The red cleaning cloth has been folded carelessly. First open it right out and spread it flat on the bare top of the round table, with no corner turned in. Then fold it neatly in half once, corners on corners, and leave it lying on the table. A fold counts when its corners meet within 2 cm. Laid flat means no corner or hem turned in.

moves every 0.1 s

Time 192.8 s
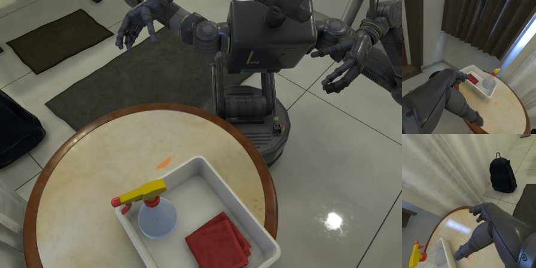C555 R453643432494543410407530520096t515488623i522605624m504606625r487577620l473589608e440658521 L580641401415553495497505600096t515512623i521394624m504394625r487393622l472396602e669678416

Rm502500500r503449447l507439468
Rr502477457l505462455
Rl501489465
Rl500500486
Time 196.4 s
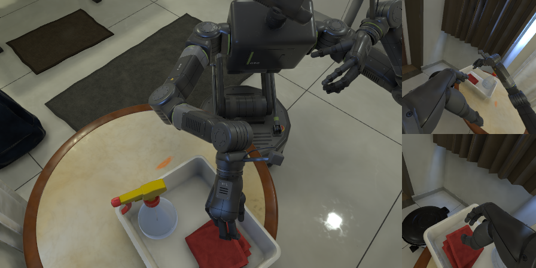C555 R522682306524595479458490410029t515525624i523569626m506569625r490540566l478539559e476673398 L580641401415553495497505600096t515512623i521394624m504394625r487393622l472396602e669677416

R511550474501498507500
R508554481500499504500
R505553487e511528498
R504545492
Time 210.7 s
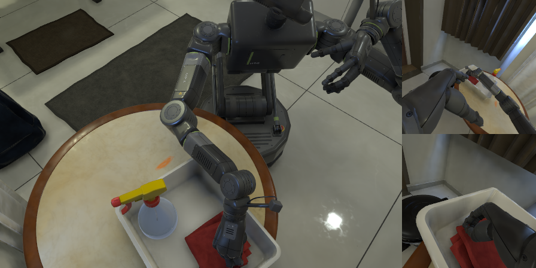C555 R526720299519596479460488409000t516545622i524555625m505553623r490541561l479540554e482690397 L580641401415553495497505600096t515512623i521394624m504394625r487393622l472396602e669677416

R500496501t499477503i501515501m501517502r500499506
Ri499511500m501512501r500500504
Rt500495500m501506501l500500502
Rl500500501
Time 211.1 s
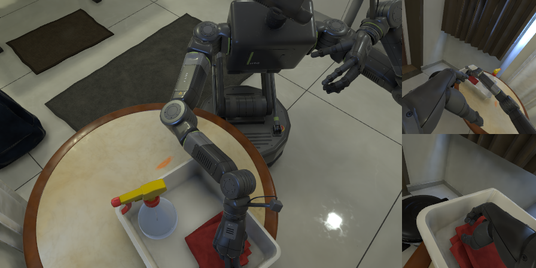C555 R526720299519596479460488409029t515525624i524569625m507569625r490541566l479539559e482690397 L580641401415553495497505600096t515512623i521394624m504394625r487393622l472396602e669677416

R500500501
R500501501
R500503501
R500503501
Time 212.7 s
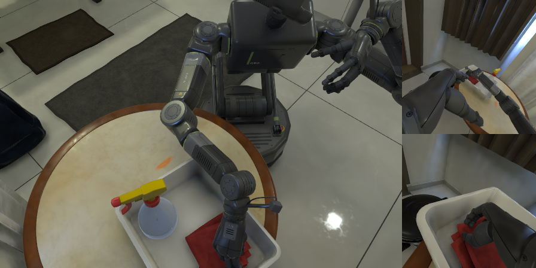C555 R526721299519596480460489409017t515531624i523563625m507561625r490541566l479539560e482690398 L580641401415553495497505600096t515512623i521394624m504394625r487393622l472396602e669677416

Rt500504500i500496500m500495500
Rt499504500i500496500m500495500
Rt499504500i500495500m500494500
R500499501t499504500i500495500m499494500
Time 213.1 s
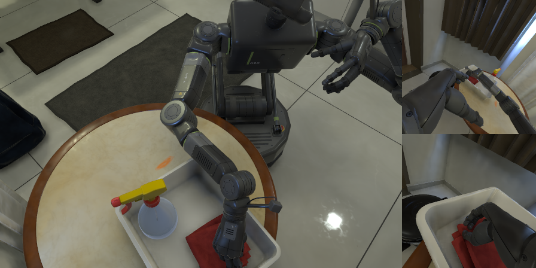C555 R526721299519596479460489409007t515534625i524558625m507556626r490541566l479539560e482690398 L580641401415553495497505600096t515512623i521394624m504394625r487393622l472396602e669677416

Rt500505500i500495500m499494499
Rt500505500i500495500m500493499
Rt500506500i500495500m500494499
Rt499506500i500495500m500494500
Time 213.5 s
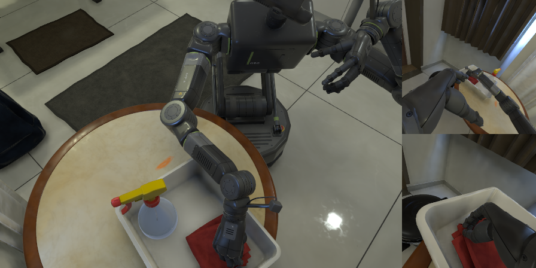C555 R526721299519596479460488409000t516538625i524552626m507551626r490541566l479539560e482690398 L580641401415553495497505600096t515512623i521394624m504394625r487393622l472396602e669677416

Rt499508499i500494499
Rt499509499m500498499
Rt501520493i498492497m498489494r500500499l500500499
Rt503536482i495485493m497481488r500500497l501500497
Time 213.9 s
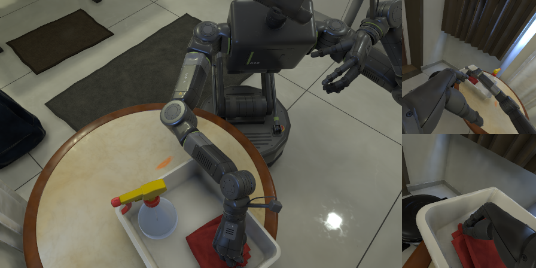C555 R526721299519596479460488409000t515543625i524549625m505547625r490541566l479539559e482690398 L580641401415553495497505600096t515512623i521394624m504394625r487393622l472396602e669677416

Rt506549471i491478488m497475483
R500499501t506544474m498481487r500500497l501501497
Rt506542474r500500497l501500497
Rt506535477m498489492l500500498
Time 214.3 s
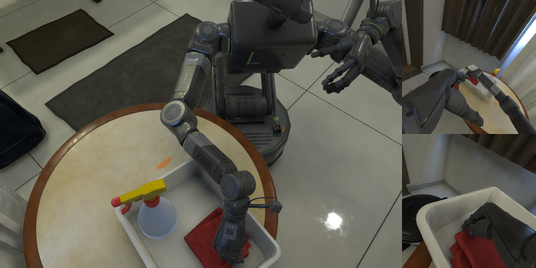C555 R526721299519596479460488409000t515553622i525547625m505538620r490540561l479539555e482690398 L580641401415553495497505600096t515512623i521394624m504394625r487393622l472396602e669677416

Rt506535477i491480489r500500497l500500498
Rr500500497l500500498
Rl500501498
Rr500501497l500501498
R500498501
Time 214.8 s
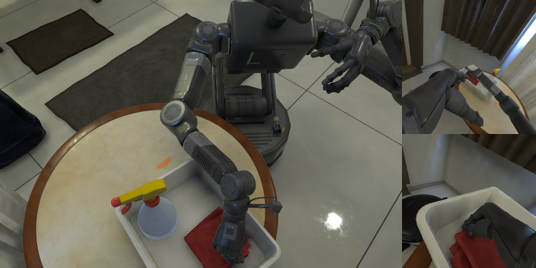C555 R526721299519596479460488409000t515553622i525547625m505539620r490541558l479540552e482690398 L580641401415553495497505600096t515512623i521394624m504394625r487393622l472396602e669677416

Rl500501499
Rr499501499l500501499
Rl500501499
Rr500501499
Rr500501499
hold
hold
Rr500501500
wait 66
Ri491480489
hold
hold
hold
hold
hold
hold
hold
hold
hold
hold
hold
hold
hold
hold
R500498501500501500500
R500493502500504500500t505529482i493484492m499494495r500499501l500500501
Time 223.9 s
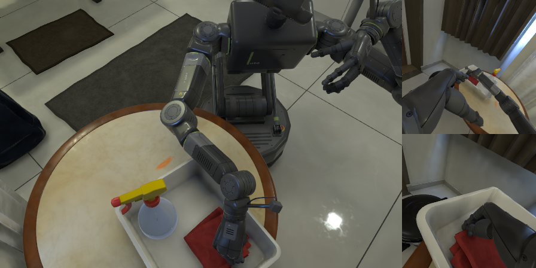C555 R526721299519596479460489409000t515553622i525547625m505539620r490543556l478542551e483690397 L580641401415553495497505600096t515512623i521394624m504394625r487393622l472396602e669677416

R501488503501508500500t502505495i498497497m501509501r500498504l501498503
R504488507502513501500t500479502i500515501m501527506r500498508l501497505
R506492511503517501500t500472503i499519501m502523505r500498508l500498504
R507496513503518501500i500518501m501526507l500499503e517490495
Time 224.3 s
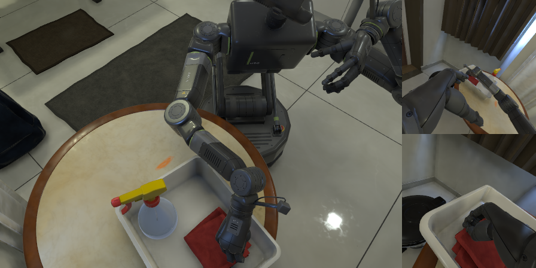C555 R527718301515597479445490417000t517546621i525558625m506551621r490541563l478539555e487688396 L580641401415553495497505600096t515512623i521394624m504394625r487393622l472396602e669677416

R507497513502518501500t498478503i500511500r500500502e517486495
R506497512502516501500i499504500r500500501l501500502e516486495
R504499510502513501500i499502500r500500501e515492496
R502500506502507500500t500499500l500500502
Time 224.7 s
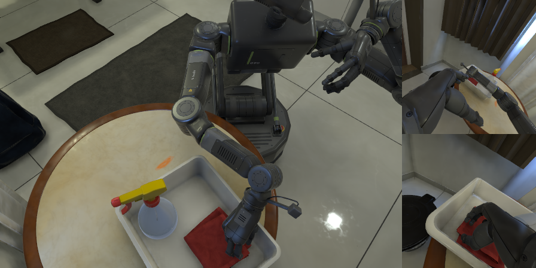C555 R529718306509597479428492431029t515525624i524569626m506569626r490540566l479539558e492683394 L580641401415553495497505600096t515512623i521394624m504394625r487393622l472396602e669677416

Rl500500502
hold
R500498501500500500500
hold
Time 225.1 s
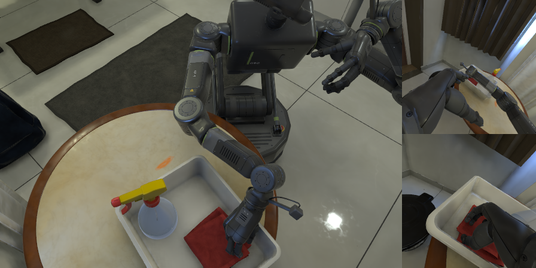C555 R530717306509598480426493433030t515524624i524569625m506569626r490540566l479539559e493682394 L580641401415553495497505600096t515512623i521394624m504394625r487393622l472396602e669677416

R500501501500500501500
R499504500501500503500
R499507500502500504500e510496498
R500507500502500505500e512494498
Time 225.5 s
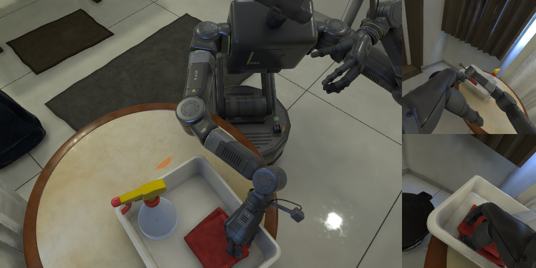C555 R529719306505598481427491433030t515524624i524569625m506569626r490540566l479539559e495682394 L580641401415553495497505600096t515512623i521394624m504394625r487393622l472396602e669677416

R499505500502501504500e510496498
Re507499499
hold
hold
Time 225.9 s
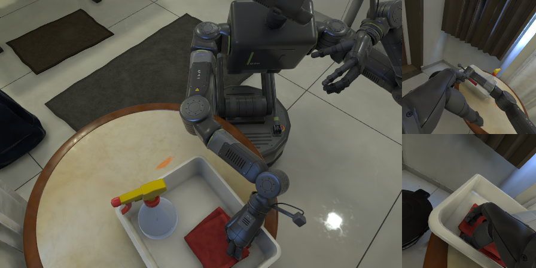C555 R529721306502599483426490433030t515525624i524569625m506569626r490540566l479539559e497680393 L580641401415553495497505600096t515512623i521394624m504394625r487393622l472396602e669677416

hold
hold
hold
R499500501
hold
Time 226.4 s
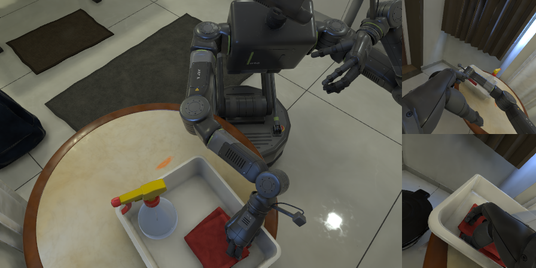C555 R529721306502599483426490433030t515525624i524569625m506569626r490540566l479539559e497681393 L580641401415553495497505600096t515512623i521394624m504394625r487393622l472396602e669677416

hold
hold
R499499500501500498500m500501500
R499500500503500496500
hold
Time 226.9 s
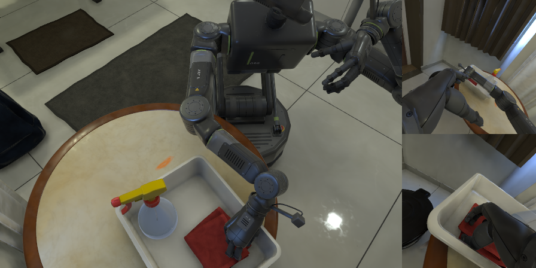C555 R529722305504599485426493433030t515525624i524569625m506569625r490540566l479539559e497681393 L580641401415553495497505600096t515512623i521394624m504394625r487393622l472396602e669677416

Rm500501500
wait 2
R499500501
R499502501
hold
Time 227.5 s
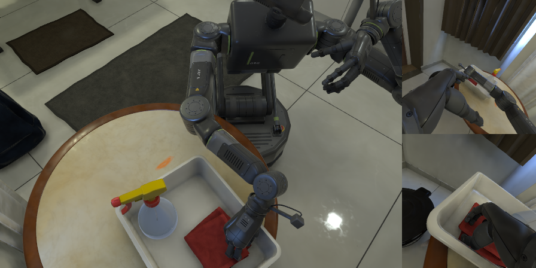C555 R529722305505599486426494433030t515525624i524569625m506569625r490540566l479539559e497681393 L580641401415553495497505600096t515512623i521394624m504394625r487393622l472396602e669677416

hold
hold
Rt500504500i500495500m500496500
Ri500497500m500499500
Rt500501500
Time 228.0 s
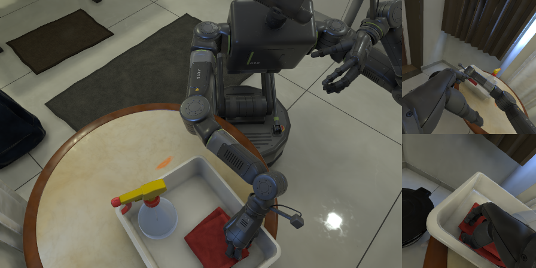C555 R529722305505599486426494433025t515527624i524566626m506568624r490540566l479539559e497681393 L580641401415553495497505600096t515512623i521394624m504394625r487393622l472396602e669677416

Rt500501500i500498500m500500501
Rt500506499i499496499m500497500r500500499l500500499
Rt501512497i499493498m500495499r500500497l501500497
Rt501513496i499493498m500493498
Rr500500497l501501497
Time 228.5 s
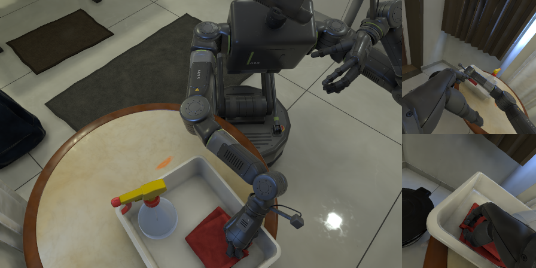C555 R529722305505599486426494433007t516539621i523559624m506562623r490540563l479539557e497681393 L580641401415553495497505600096t515512623i521394624m504394625r487393622l472396602e669677416

Rt500503500r500500497l501501497
Rt500499501m500500501r500500497
Rt499496502i501501501r500500497l500500498
Rr500500497l500500498
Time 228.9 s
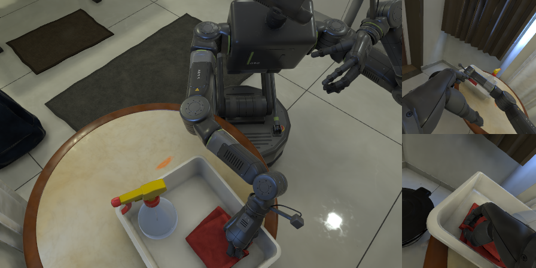C555 R529722305505599486426494433007t516538622i523559624m506561623r490540560l479540554e497681393 L580641401415553495497505600096t515512623i521394624m504394625r487393622l472396602e669677416

Rt499496501m500501501r500501499l499501499
Rt500497501l500501501
Rt500497501r499501502l500500502
Ri500501501r499500502l500499503
Rt500498501r500500503
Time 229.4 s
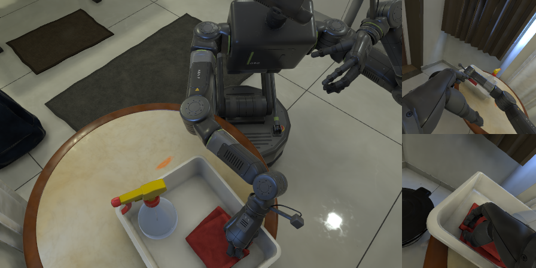C555 R529722305505599486426494433012t515534624i524560625m506561624r490541560l478540555e497681393 L580641401415553495497505600096t515512623i521394624m504394625r487393622l472396602e669677416

Rm500501501l500500502
Rt500503499i500498499m500499501r500500502
Rt501509498i499495499m500497500r500500499l501500500
Rt501513496i499494498m500495499r500500497l501501498
hold
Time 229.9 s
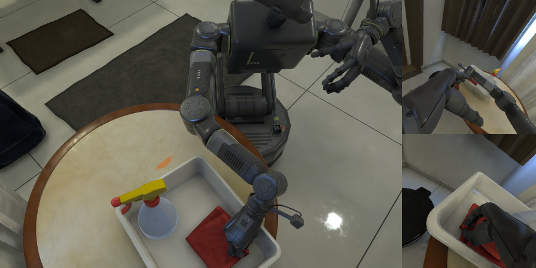C555 R529722305505599486426494433003t516539623i523556624m506559624r490541561l479540556e497681393 L580641401415553495497505600096t515512623i521394624m504394625r487393622l472396602e669677416

Rt501508498i499496499m499496499r500500497l500501498
R500499501r500501497l500500498
R500498501t501507498l500500498
Rt501508497i500494498m500496499r500501498l500501498
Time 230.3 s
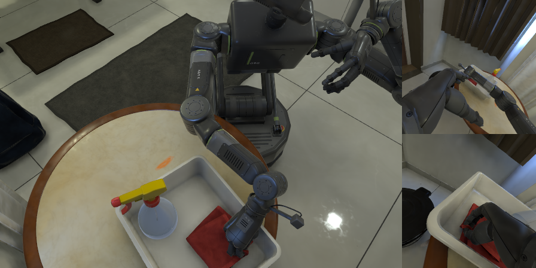C555 R529722305505599486426494433001t516541623i523557625m506557623r490542558l478541553e497681393 L580641401415553495497505600096t515512623i521394624m504394625r487393622l472396602e669677416

Rr499501498l500501498
hold
Rr500501499
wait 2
R497489502499500499500
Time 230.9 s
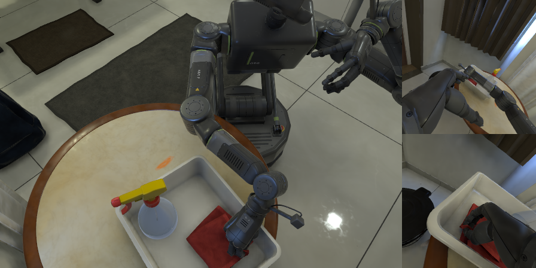C555 R529722305505599486426494433000t516541623i524556625m506556623r490543556l478542551e497681393 L580641401415553495497505600096t515512623i521394624m504394625r487393622l472396602e669677416

R494478502497501498500
R491466502495501497500
R491463503495501496500
R491465502496501497500
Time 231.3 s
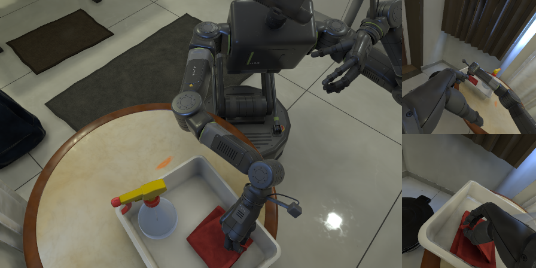C555 R526709306509597479425493434000t516541623i524556625m506556623r490543556l478542551e491676394 L580641401415553495497505600096t515512623i521394624m504394625r487393622l472396602e669677416

R493473502497501497500
R496484501
R498494501
hold
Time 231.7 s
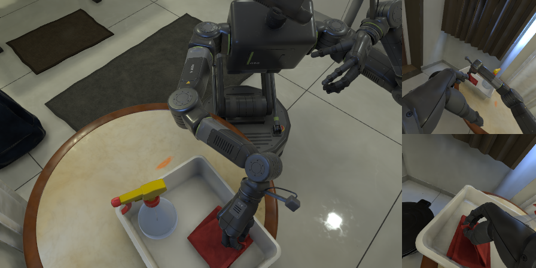C555 R525703306511597478424494435000t516541623i524556625m506556623r490543556l478542551e489673394 L580641401415553495497505600096t515512623i521394624m504394625r487393622l472396602e669677416

hold
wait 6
Rt500505499i499496499m500498500
Rt500502499i499497499m500499500
Rt500501500i499498500m500500501
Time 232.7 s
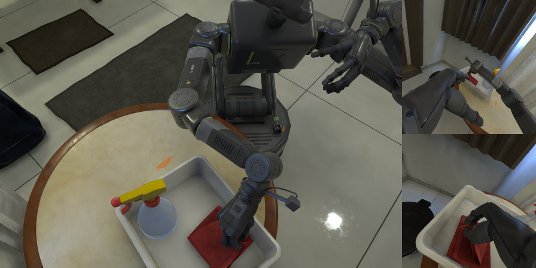C555 R525703306511597478424493435001t516540623i524556625m506556624r490543556l478542551e489673394 L580641401415553495497505600096t515512623i521394624m504394625r487393622l472396602e669677416

Rt499500500r500500502l501499501
Rt500499500r500499503l501499502
Rr500499503l501499503
Ri500499500r500499503l500499503
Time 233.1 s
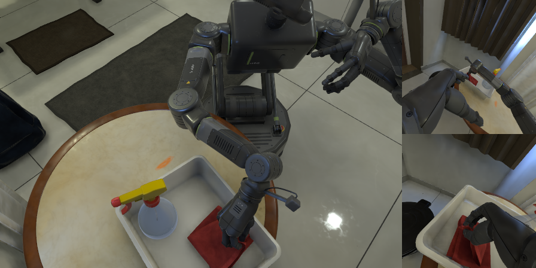C555 R525703306511597478424493435002t515538623i523555625m506556625r490542559l479541554e489673394 L580641401415553495497505600096t515512623i521394624m504394625r487393622l472396602e669677416

Rt500500501m500501500r500499503l500499503
hold
Rr500499502
Rl500500501
Rm500499500r500500502
hold
R500500501t500502499i500498500m500498500l501500501
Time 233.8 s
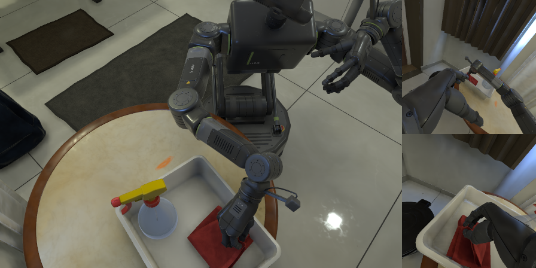C555 R525703306511597478424493435003t515538624i523555625m506557625r491541563l478540557e489673394 L580641401415553495497505600096t515512623i521394624m504394625r487393622l472396602e669677416

R502508501500500502500t501507498i500496499m500497499r499500500l501500500
R505518500502500504500t501512496i499493498m500495498r499500497l500501498
R508527500503499505500t501513495i499493497m500494497l500500498
R509530499503498505500l500500498
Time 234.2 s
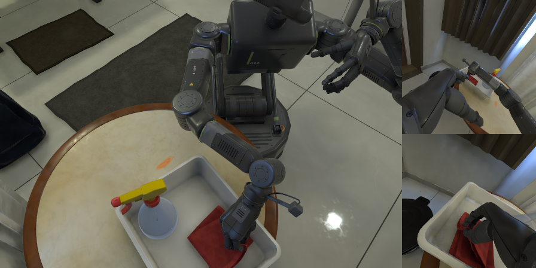C555 R527710305507598480425492435000t515540624i524554625m506555624r490541561l478540555e493675394 L580641401415553495497505600096t515512623i521394624m504394625r487393622l472396602e669677416

R507527500502498505500t501512496r500501497l501501498
R505520500502499503500l501501498
R501515501r500501497l500501498
R500512501r500501497l500500498
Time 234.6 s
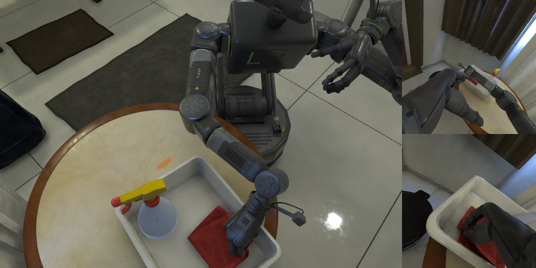C555 R529720305502599483426490433000t515540624i524554625m507555624r490541559l479541553e497679393 L580641401415553495497505600096t515512623i521394624m504394625r487393622l472396602e669677416

R499507501l500501498
Rr500501498
Rr500501499
hold
hold
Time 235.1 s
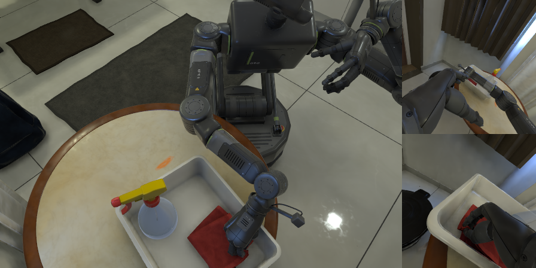C555 R529722305502599483426490433000t515541624i524554625m507555624r490543556l478542551e497680393 L580641401415553495497505600096t515512623i521394624m504394625r487393622l472396602e669677416

Rt499493501
hold
Ri498494498
Rt499493500
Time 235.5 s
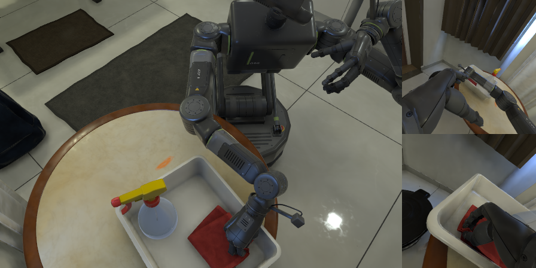C555 R529722305502599483426490433001t514534625i523549623m506551622r490543556l478542551e497680393 L580641401415553495497505600096t515512623i521394624m504394625r487393622l472396602e669677416

Rt499493500
hold
Rt500498500
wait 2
Rt499492500
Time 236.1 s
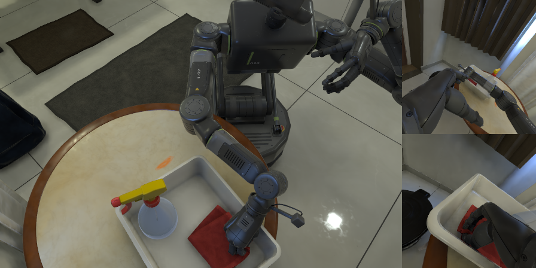C555 R529722305502599483426490433006t513528624i522547623m506550622r490543556l478542551e497680393 L580641401415553495497505600096t515512623i521394624m504394625r487393622l472396602e669677416

hold
Rt499494500
hold
hold
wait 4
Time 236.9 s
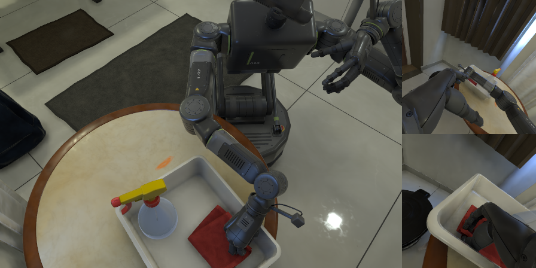C555 R529722305502599483426490433012t512521624i522547623m506550622r490543556l478542551e497680393 L580641401415553495497505600096t515512623i521394624m504394625r487393622l472396602e669677416

R499499501502500498500
R499499501504500495500
R498498500507500492500
R498498500508500491500
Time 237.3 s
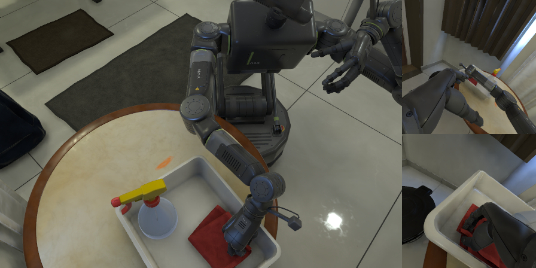C555 R529722305510599490426501433012t512521624i522547623m506550622r490543556l478542551e497680393 L580641401415553495497505600096t515512623i521394624m504394625r487393622l472396602e669677416

R498498500507500492500
R498499500506500493500
hold
hold
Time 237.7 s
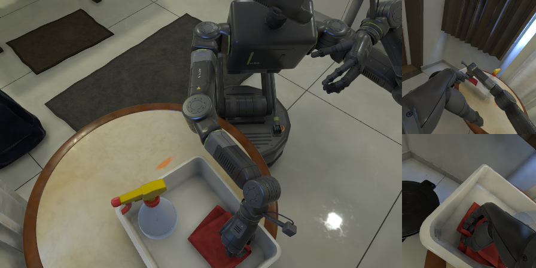C555 R529722305518598497427511433013t512521624i522547623m506550622r490543556l478542551e499678393 L580641401415553495497505600096t515512623i521394624m504394625r487393622l472396602e669677416

hold
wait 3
Rt499503502
Rt500507500
Rt501509500
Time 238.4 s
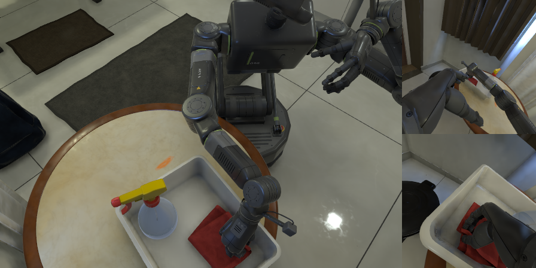C555 R529722305518598497426511433008t512525625i522547623m506550622r490543556l478542551e499678393 L580641401415553495497505600096t515512623i521394624m504394625r487393622l472396602e669677416

Rt502512498
Rt502510499
Rt502510499
Rt502509499
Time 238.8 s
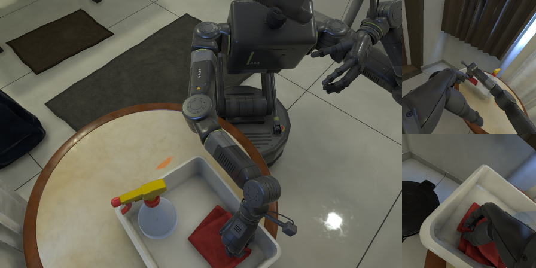C555 R529722305518598497426511433001t513534625i523548623m506550622r490543556l478542551e499678393 L580641401415553495497505600096t515512623i521394624m504394625r487393622l472396602e669677416

Rt502511497
Rt502512497
Rt502512497
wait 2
R499491502499500500500
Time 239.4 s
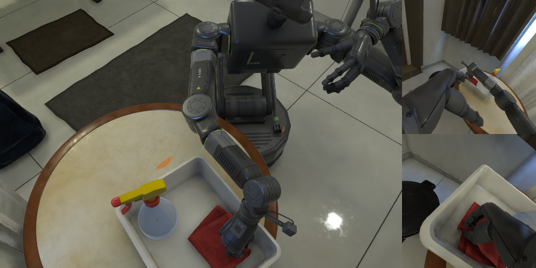C555 R529722305517598497426511433000t514536625i523550624m506552623r490543556l478542551e499678393 L580641401415553495497505600096t515512623i521394624m504394625r487393622l472396602e669677416

R497482502497500500500
R496476502496500500500
R497479503496500501500
R498487502
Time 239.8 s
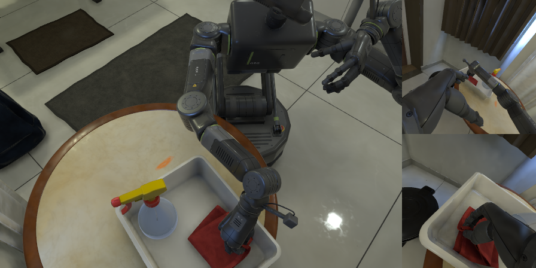C555 R527714305517598492426507433000t514537625i523550624m506552623r490543556l478542551e495676393 L580641401415553495497505600096t515512623i521394624m504394625r487393622l472396602e669677416

hold
R500498501
hold
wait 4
R500499502
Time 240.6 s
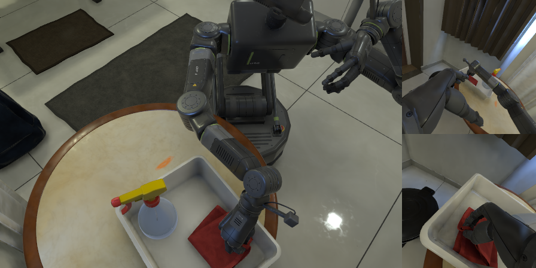C555 R527713305516598492426507433000t514537625i523550624m506552623r490543556l478542551e495675393 L580641401415553495497505600096t515512623i521394624m504394625r487393622l472396602e669677416

hold
R499498502
hold
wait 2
Li501500500r500508501l500501501
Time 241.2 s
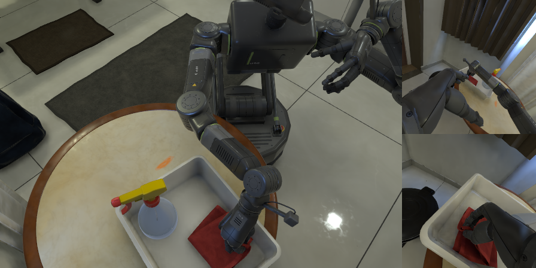C555 R527713305517598492426507433000t514537625i523550624m506552623r490543556l478542551e495675393 L580641401415553495497505600096t515512623i521394624m504394625r487393622l472396602e669677416

Li502500500m501500500r500538496l502520507
Lm502500500r502563471l505552498
Lr502553450l507562471
Li501500500r502526452l505541452
